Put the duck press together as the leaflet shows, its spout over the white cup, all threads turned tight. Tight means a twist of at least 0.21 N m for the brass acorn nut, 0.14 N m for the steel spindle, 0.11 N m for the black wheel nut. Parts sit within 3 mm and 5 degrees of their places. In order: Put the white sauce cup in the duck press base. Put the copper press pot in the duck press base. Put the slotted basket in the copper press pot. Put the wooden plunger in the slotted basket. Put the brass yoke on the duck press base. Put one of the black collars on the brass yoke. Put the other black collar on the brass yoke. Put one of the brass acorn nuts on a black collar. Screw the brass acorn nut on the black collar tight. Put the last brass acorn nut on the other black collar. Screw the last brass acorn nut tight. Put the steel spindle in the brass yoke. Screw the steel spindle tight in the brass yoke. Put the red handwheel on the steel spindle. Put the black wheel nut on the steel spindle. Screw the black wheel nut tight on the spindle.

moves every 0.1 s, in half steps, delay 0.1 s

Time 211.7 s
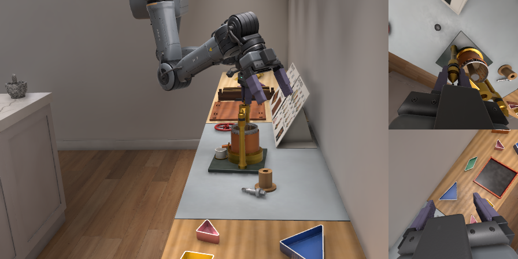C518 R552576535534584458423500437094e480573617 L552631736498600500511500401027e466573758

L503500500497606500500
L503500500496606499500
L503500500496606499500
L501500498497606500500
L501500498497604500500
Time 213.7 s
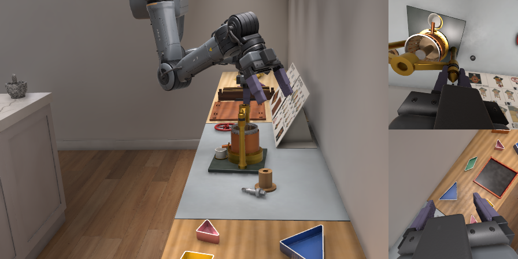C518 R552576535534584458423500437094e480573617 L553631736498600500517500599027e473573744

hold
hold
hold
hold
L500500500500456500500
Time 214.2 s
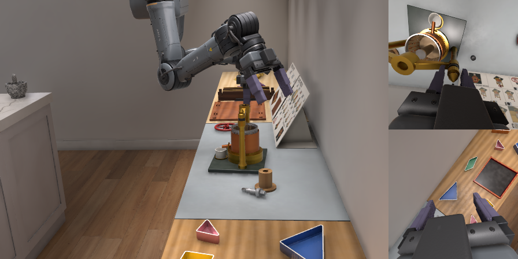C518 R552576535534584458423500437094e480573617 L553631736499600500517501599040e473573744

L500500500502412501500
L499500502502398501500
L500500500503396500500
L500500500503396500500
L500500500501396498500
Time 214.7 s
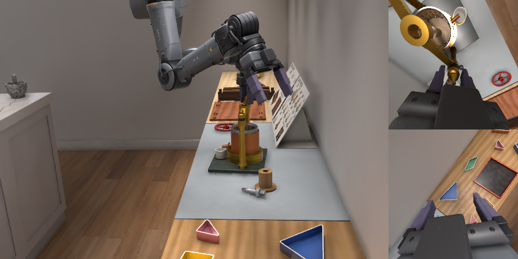C518 R552576535534584458423500437094e480573617 L553631736498600500431499572040e469573750

L500500500501396498500
L499500502502396501500
L500500500502396501500
L501500498502396501500
L500500500503396500500
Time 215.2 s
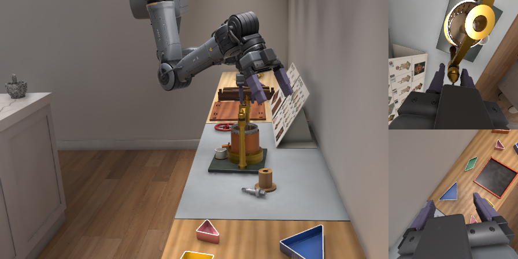C518 R552576535534584458423500437094e480573617 L553631736498600499402498481040e466573756

L500500500503396500500
L499500502503398500500
L500500500500396500500
L500500500500396500500
L500500500502396501500
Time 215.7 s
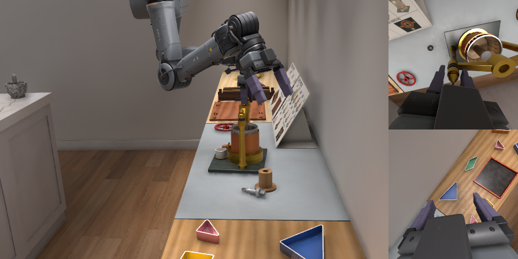C518 R552576535534584458423500437094e480573617 L553631736499600499455498411040e466573760

L502500501503396500500
L500500500503398500500
L498500499502398501500
L500500500502396501500
L500500500502396501500
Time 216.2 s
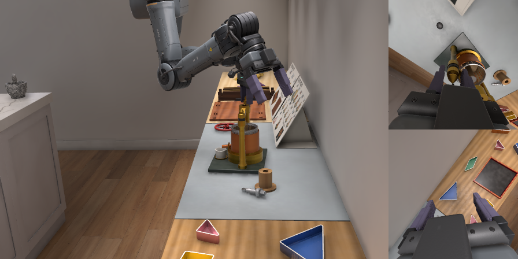C518 R552576535534584458423500437094e480573617 L553631736498600499559500419040e469573765

L500498500503396500500
L500500500503396500500
L502500501502396501500
L500500500502398501500
L500500500503398500500
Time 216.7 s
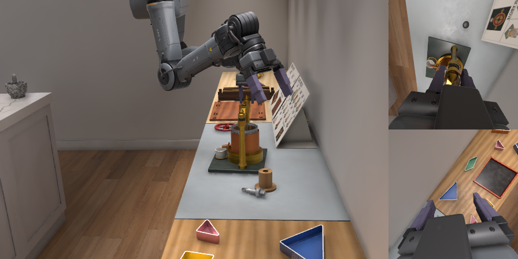C518 R552576535534584458423500437094e480573617 L553631736498600499600502505040e475573769

L500500500503396500500
L500500500502396501500
L500500500502396501500
L500500500502396501500e513500506
L500500500503396500500e502500501
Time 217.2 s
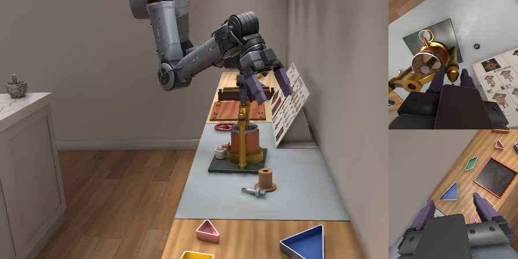C518 R552576535534584458423500437094e480573617 L553631736498600499549501587040e481574771

L498500499503396500500e502500501
L500500500502396501500
L502500501500404500500e510500503
L502500501501440498500
L498500499
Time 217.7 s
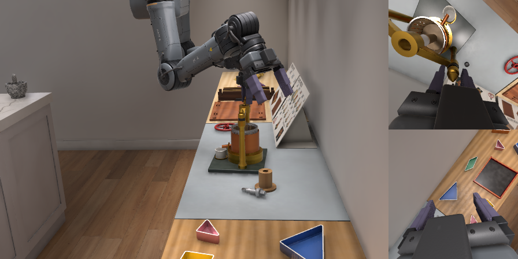C518 R552576535534584458423500437094e480573617 L553631736499600499469500595040e482574772

hold
hold
L500500500499500502460
hold
hold
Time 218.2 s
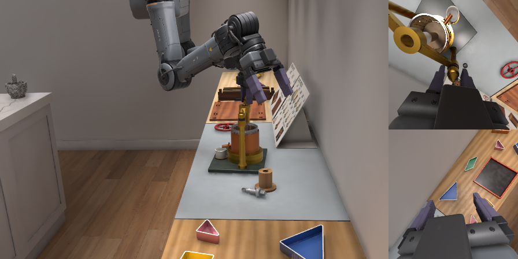C518 R552576535534584458423500437094e480573617 L553631736498600499465500594040e483574772

hold
hold
L500500500
L500500500500508500500
L500500500500544500500
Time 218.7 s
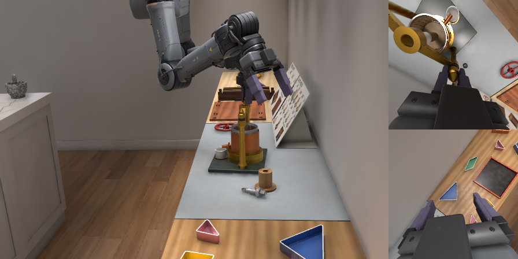C518 R552576535534584458423500437094e480573617 L553631736498600499468500595027e483574772

L500500500498584499500
L500500500498602499500
L500500500498604499500
L500500500497604500500
L500500500497604500500
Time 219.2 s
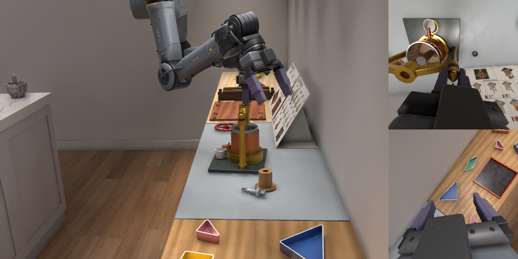C518 R552576535534584458423500437094e480573617 L553631736498600500555501583027e477574770

L500500500497604500500
L502500501497604500500
L500500503497604500500
L502500501497604500500
L502500501497604500500
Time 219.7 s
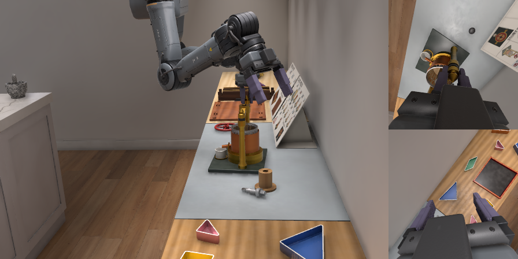C518 R552576535534584458423500437094e480573617 L552631736499600500600501498027e471573767

L502500501497604500500
L502500501497604500500
L502500501497604500500
L503500503497602500500
L503500503497604500500
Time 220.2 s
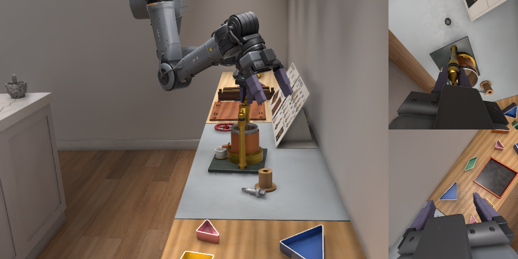C518 R552576535534584458423500437094e480573617 L552631736498600499553500415026e466573762

L504500501498604499500
L504500501498604499500
L503500500498604499500
L503500500497604497500
L503500500496602499500
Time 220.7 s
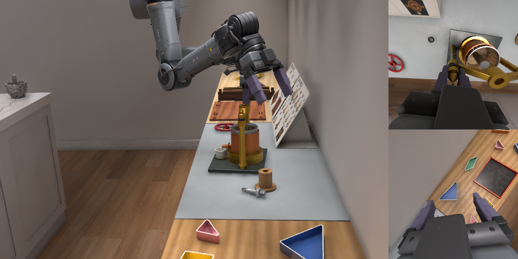C518 R552576535534584458423500437094e480573617 L552631736498600500457500410026e466573758

L503500500497604500500
L503500500497604500500e510502467
L503500500497604500500
L501500498496604502500
L501500498496604502500
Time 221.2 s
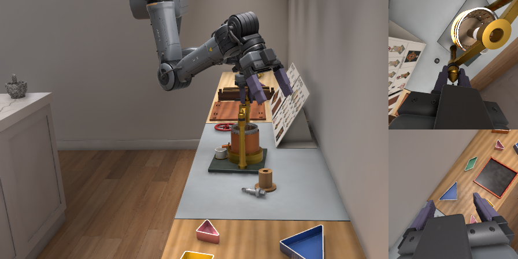C518 R552576535534584458423500437094e480573617 L552631736499600500401499488026e468573752

L501500498497604500500
L501500498497602500500
L501500498497602500500
L501500498497604500500
L501500498497604500500e509498487
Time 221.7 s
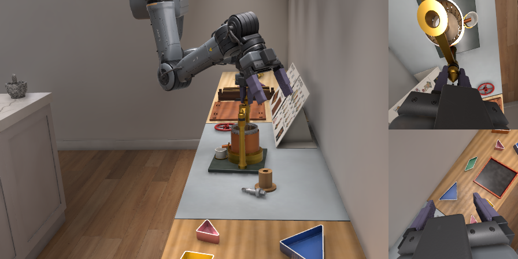C518 R552576535534584458423500437094e480573617 L553631736499600500428499570026e472574747

L500500500497604500500e500500500
L500500500497604500500e499500502
L500500500498598499513
L500500500498560499500e500500497
L500500500497520500500
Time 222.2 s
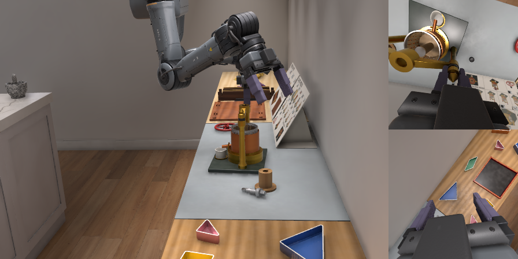C518 R552576535534584458423500437094e480573617 L553631736499600500516500599032e473574745

hold
hold
hold
hold
L500500500502456501500
L500500500503412500500
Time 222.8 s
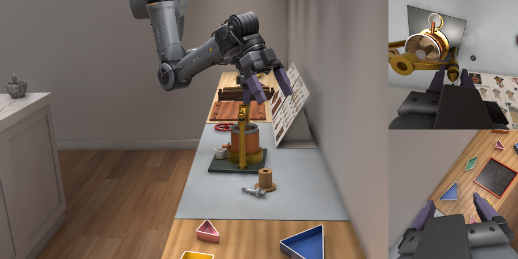C518 R552576535534584458423500437094e480573617 L553631736498600499513501599039e473573745

L499500502503396500500
L500500500502396501500
L501500498500396500500
L500500500501396498500
L499500502503396500500
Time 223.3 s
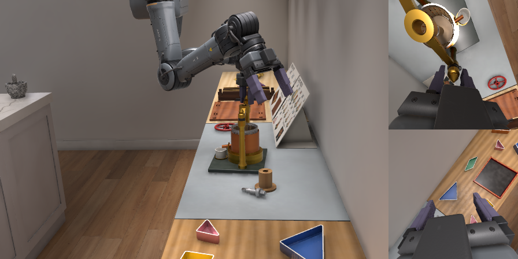C518 R552576535534584458423500437094e480573617 L553631736498600499424499565039e468573752

L500500500503396500500
L501500498503396500500
L500500500502396501500
L500500500502398501500
L498500499503398500500
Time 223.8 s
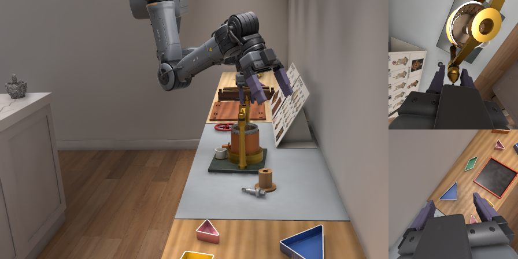C518 R552576535534584458423500437094e480573617 L553631736498600500402498480039e466573756

L499500502503396500500
L500500500500396500500
L501500498500396500500
L500500500503396500500
L502500501503396500500
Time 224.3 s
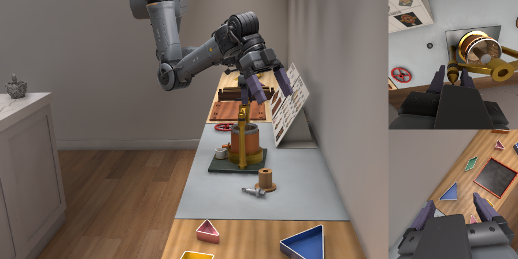C518 R552576535534584458423500437094e480573617 L553631736498600499473499404039e467573762

L500500500502396501500
L498500499502396501500
L500500500503396500500
L502500501503396500500
L500500500502398501500
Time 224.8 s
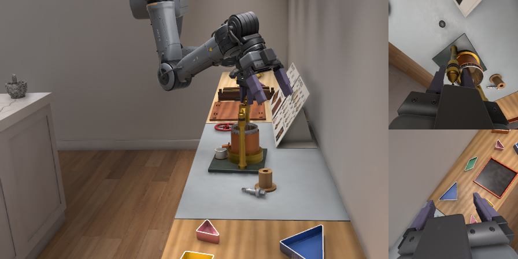C518 R552576535534584458423500437094e480573617 L553632736499600500559501419039e469573765

L500500500502398501500
L500500500502396501500
L500500500503396500500
L500500500503396500500
L500500500503396500500
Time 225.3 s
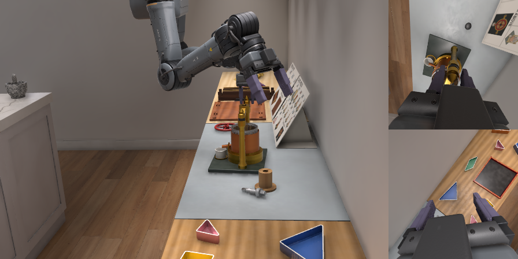C518 R552576535534584458423500437094e480573617 L553632736498600500600502505039e475574769

L500500500502396501500
L500500500500398500500
L500500500502396501500e510500503
L500500500502396501500e503500503
L500500500503396500500e503500503
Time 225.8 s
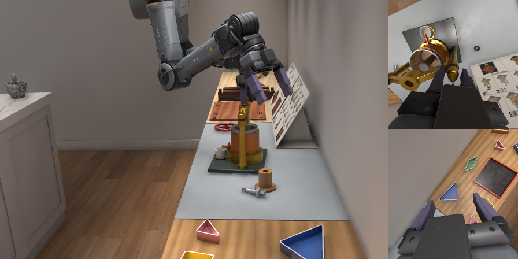C518 R552576535534584458423500437094e480573617 L553631736498600499549502587039e481574771

L500500500503396500500
L500500500502404501500e509500502
L501500498502440501500
L498500499
L502500501500498500500
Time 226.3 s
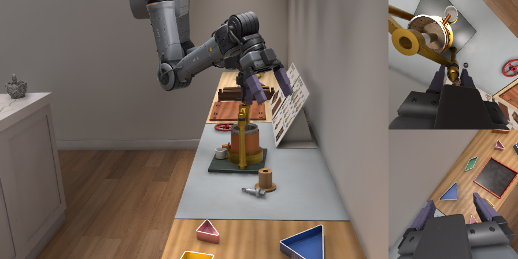C518 R552576535534584458423500437094e480573617 L553632736498600500466500594039e483574772

hold
hold
L500500500500500500460
hold
hold
hold
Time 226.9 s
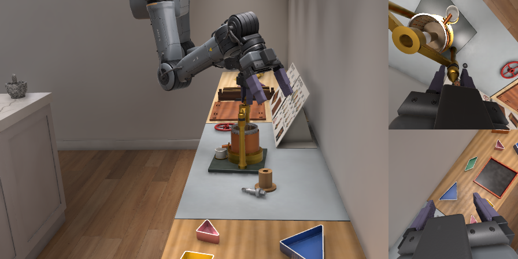C518 R552576535534584458423500437094e480573617 L553632736498600500465500594038e483574772

hold
hold
L500500500500508500500
L500500500498544499500
L500500500498584499500
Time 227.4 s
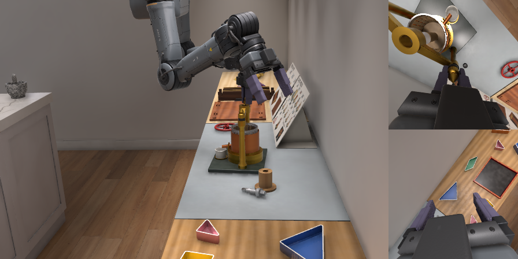C518 R552576535534584458423500437094e480573617 L553632736498600500472500596026e481574771

L500500500497602500500
L500500500497604500500
L500500500497604500500
L500500500496604499500
L500500500496604499500
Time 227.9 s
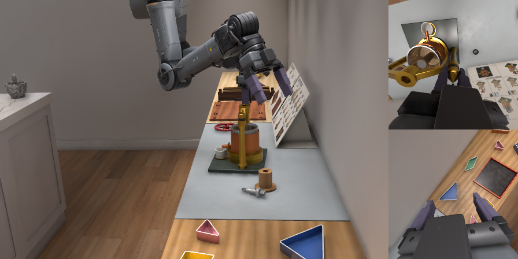C518 R552576535534584458423500437094e480573617 L553632736499600501563500577026e475573769

L500500500497604500500
L500500500497604500500
L502500501496604502500
L502500501496604502500
L502500501497604500500
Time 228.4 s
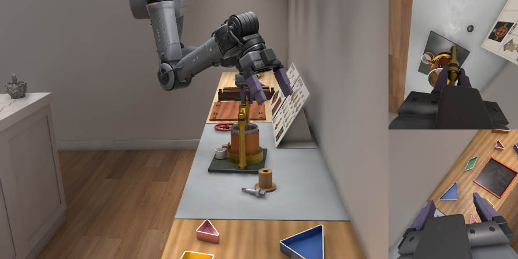C518 R552576535534584458423500437094e480573617 L552632736499600500599501489026e469573765

L502500501499604502500
L502500501497604500500
L502500501497604500500
L503500500498604499500
L503500500498604499500
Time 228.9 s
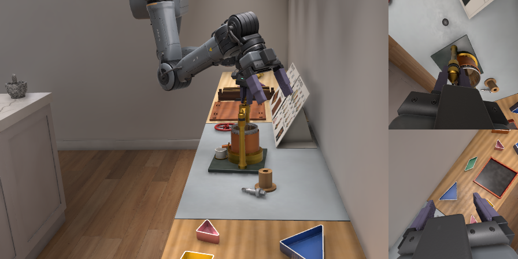C518 R552576535534584458423500437094e480573617 L552632736498600500553501415026e467573762

L503500500497604500500
L503500500496604499500
L503500500496604499500e500500469
L503500500496604499500
L503500500497604500500
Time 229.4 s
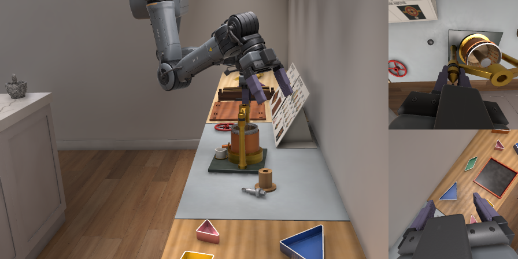C518 R552576535534584458423500437094e480573617 L552632736499600500448500415026e467573756

L504500498497604500500
L503500497496602502500
L501500498496602502500
L501500498496604502500
L501500498497606500500
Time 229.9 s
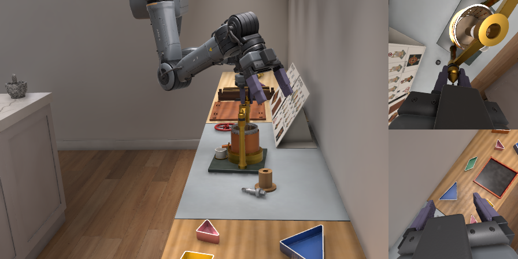C518 R552576535534584458423500437094e480573617 L552632736499600500400499497026e469573751

L501500498497604500500
L501500498497604500500
L501500498497604500500e514500478
L501500498497604500500e506500487
L501500498497604500500e501500496
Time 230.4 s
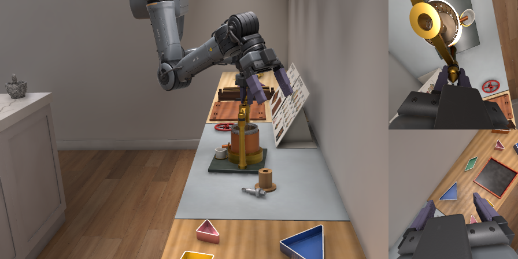C518 R552576535534584458423500437094e480573617 L553632736499600500436499577026e473574746

L501500498497604500500e500500497
L500500500497596500513e500500494
L500500500497560500500
hold
hold
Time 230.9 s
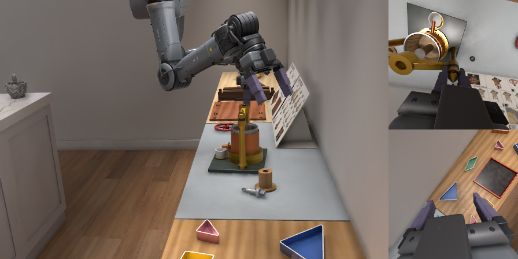C518 R552576535534584458423500437094e480573617 L553632736498600500517500599026e473574746

hold
hold
hold
hold
L500500500500456500500
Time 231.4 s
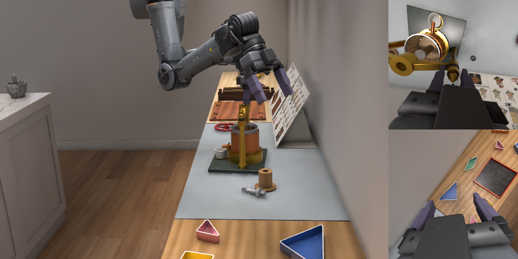C518 R552576535534584458423500437094e480573617 L553632736498600500517501599039e473574745

L500500500503412500500
L499500502503396500500
L500498500501396498500
L498500499500396500500
L500500500502396501500
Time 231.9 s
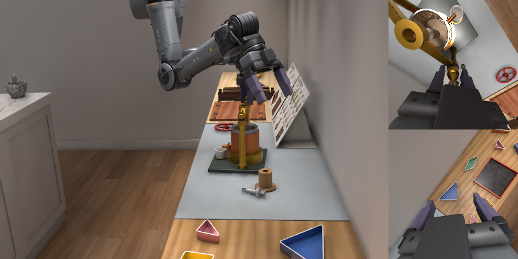C518 R552576535534584458423500437094e480573617 L553632736499600499439500579039e469573751

L500500500502396501500
L500500500503396500500
L500500500503396500500
L500500500503398500500
L500500500502396501500
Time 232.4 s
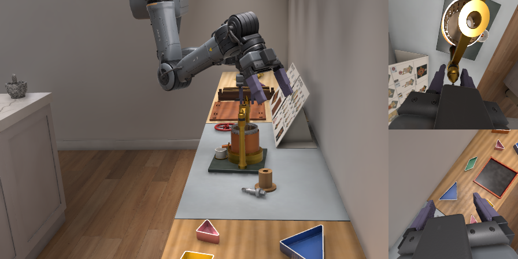C518 R552576535534584458423500437094e480573617 L553632736498600500400498490039e466573757

L500500500500396500500
L501500498503396500500
L500500500503398500500
L502498501503396500500
L500500500502396501500
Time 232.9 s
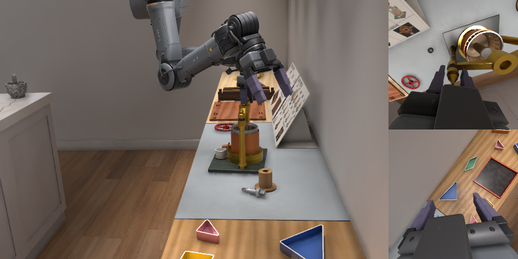C518 R552576535534584458423500437094e480573617 L553632736499600500454499411039e466573761

L501500498502398501500
L498500499503398500500
L500500500503396500500
L502500501501396498500
L501500498500396500500
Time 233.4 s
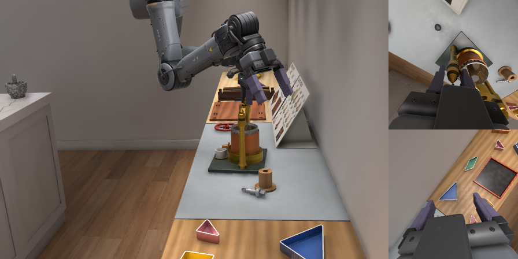C518 R552576535534584458423500437094e480573617 L553632736498600500541501409039e469573765

L500500500502396501500
L500500500502396501500
L499500502503396500500
L498500499503398500500
L500500500502398501500
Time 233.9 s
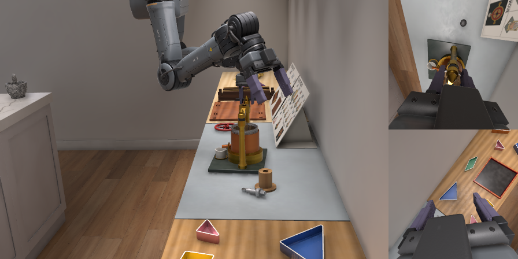C518 R552576535534584458423500437094e480573617 L553632736499600500600501496039e475574768

L500500500502396501500
L500500500502396501500
L502498501502396501500e523500510
L500500500502396501500e512500505
L500500500503398500500e503500503
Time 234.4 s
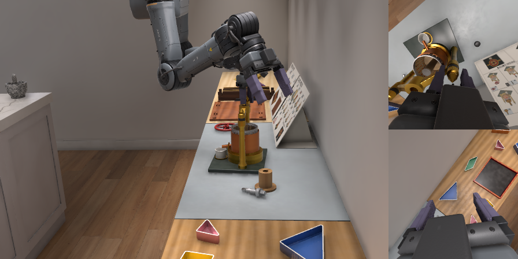C518 R552576535534584458423500437094e480573617 L553632736498600499557502582039e480574770

L500500500503396500500
L500500500502396501500e512500505
L500500500502404501500e503500500
L498500499502440501500
hold
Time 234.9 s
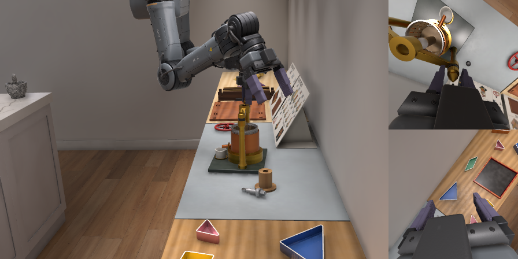C518 R552576535534584458423500437094e480573617 L553632736498600499474500597039e482574771

hold
L500500500500500500500
L500500500500500500460
hold
hold
hold
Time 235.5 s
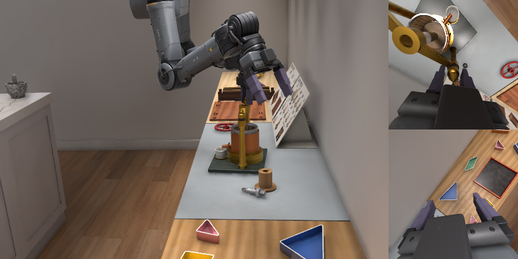C518 R552576535534584458423500437094e480573617 L553632736498600500466500594036e483574771

hold
hold
L501500498500506500500
L501500498498542499500
L501500498498582499500
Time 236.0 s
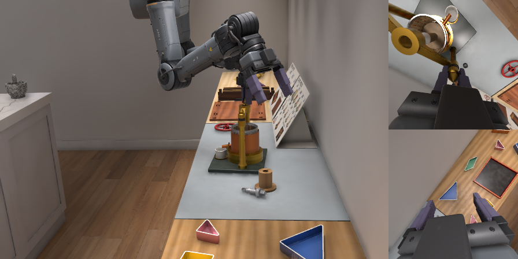C518 R552576535534584458423500437094e480573617 L553632736498600500479500598026e482574771

L500500500497598500500
L500500500497600500500
L500500500496600499500
L500500500496600499500
L500500500497600500500
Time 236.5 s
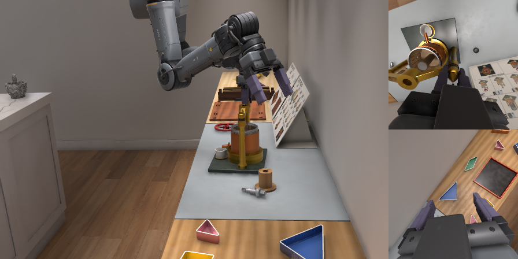C518 R552576535534584458423500437094e480573617 L553632736499600500568500574026e475573769

L500500500497600500500
L500500500496600502500
L500500500496600502500
L502500501497600500500
L502500501497600500500
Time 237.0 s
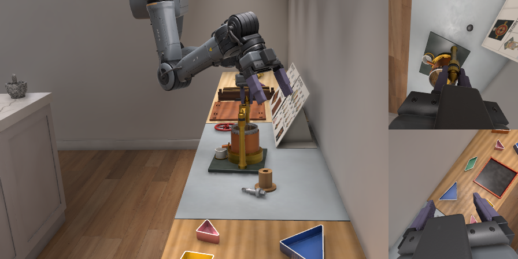C518 R552576535534584458423500437094e480573617 L552632736499600500599501486026e469573765

L502500501497600500500
L503500500497602500500
L503500500497602500500
L503500500498600499500
L503500500498600499500
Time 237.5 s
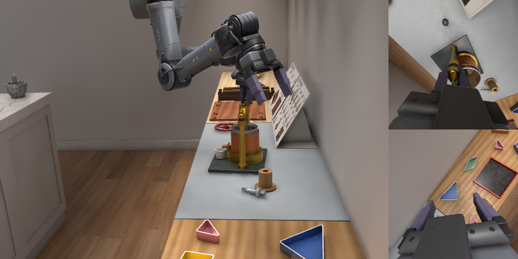C518 R552576535534584458423500437094e480573617 L552632736498600500544501410026e466573761

L503500500498600499500
L503500500497600500500
L503500500496600499500e500502469
L503500500496600499500
L504500498496600499500
